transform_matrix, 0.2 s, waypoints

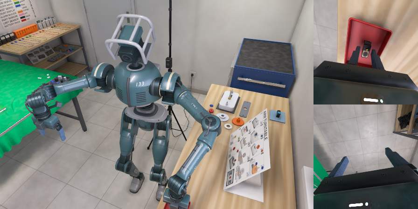R 487 -252 312, 0 0 -100, 0 100 0, 110. L 519 374 44, -1 0 -100, 3 100 0, 33. Base. Camera 989 476 1037, -74 -28 -61, -33 94 -3
right matrix: -1.000 0.000 0.001 0.487 0.000 1.000 0.000 -0.252 -0.001 0.000 -1.000 0.312; gripper: 0.110
left matrix: -0.999 0.034 -0.005 0.519 0.034 0.999 0.004 0.374 0.005 0.004 -1.000 0.044; gripper: 0.033
base: 0.000 0.000 0.000

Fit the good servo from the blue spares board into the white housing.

right matrix: -1.000 0.000 0.001 0.487 0.000 1.000 0.000 -0.252 -0.001 0.000 -1.000 0.311
left matrix: -0.999 0.044 -0.007 0.517 0.044 0.999 0.007 0.375 0.007 0.007 -1.000 0.052
